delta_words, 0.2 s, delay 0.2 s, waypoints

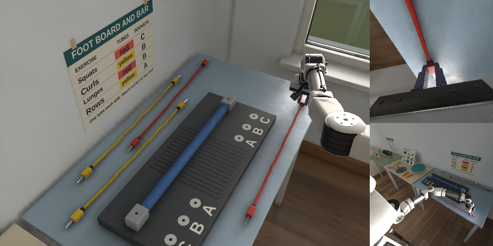R 459 834 1029, 16 94 29, -87 -1 50, 17. Base. Camera 855, 0 68 73, 100 0 0

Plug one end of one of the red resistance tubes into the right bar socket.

R up 13 tipaway 0 close 17
